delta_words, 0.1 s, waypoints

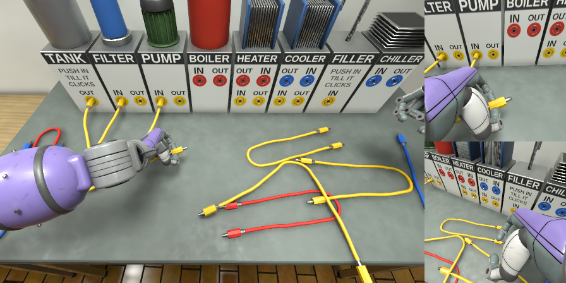R 403 310 277, -42 87 -26, -17 21 96, 16, tips 17 25 106, 17 69 108, 7 44 74, -10 41 66. L -97 454 312, 48 87 14, 29 -1 -96, 4, tips 17 -33 106, 18 -59 109, 6 -45 62, -10 -43 55. Base. Head 0 52. Camera 502, 0 79 62, 100 0 0

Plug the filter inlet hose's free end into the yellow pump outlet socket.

R away 1 tipaway 0 open 1t500500500i499501500m500500500r500500499 L left 1 up 11 away 20 tipnear 1 ccw 13 tipleft 2 close 4t502482490i504519488m500500500r500501500 B500499500 E501500
